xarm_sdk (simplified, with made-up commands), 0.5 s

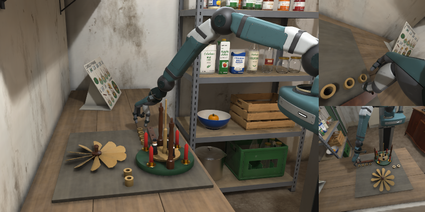R 619 -405 59, 8 5 -100, 72 -70 2, 27, tips 15 17 124, 15 76 125, 6 43 74. Camera 608 848 521, -6 -96 -29, -100 5 2
arm.set_servo_cartesian([618.6, -404.8, 59.1, 178.7, -5.2, 45.9])
arm.set_gripper_position(241)
arm.move_thumb(15.1, 17.4, 124.1)
arm.move_index(15.4, 75.9, 125.5)
arm.move_middle(6.1, 43.3, 74.4)

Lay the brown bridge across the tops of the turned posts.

arm.set_servo_cartesian([608.9, -406.5, 30.1, 178.4, -4.9, 45.7])
arm.set_gripper_position(243)
arm.move_thumb(15.1, 17.9, 124.3)
arm.move_index(15.1, 75.9, 125.8)
arm.move_middle(6.1, 43.3, 74.7)
